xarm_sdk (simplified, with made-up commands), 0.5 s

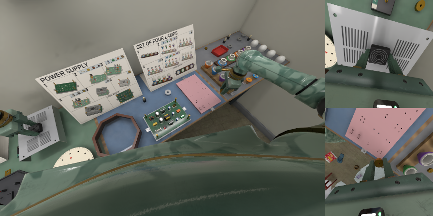R 400 -437 111, 0 0 -100, 94 -34 0, 24. L 385 592 89, 0 0 -100, 93 36 0, 50. Base. Camera 102 -12 629, 44 -9 -89, -21 -98 0
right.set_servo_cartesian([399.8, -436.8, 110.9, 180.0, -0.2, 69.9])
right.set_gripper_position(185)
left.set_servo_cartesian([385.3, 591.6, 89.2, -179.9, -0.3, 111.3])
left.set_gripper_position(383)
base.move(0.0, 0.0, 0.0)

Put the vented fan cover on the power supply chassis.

right.set_servo_cartesian([399.5, -437.0, 111.0, 179.9, -0.3, 69.9])
right.set_gripper_position(102)
left.set_servo_cartesian([297.6, 559.9, 149.5, -179.8, -0.1, 111.3])
left.set_gripper_position(290)
base.move(0.0, 0.2, 0.0)
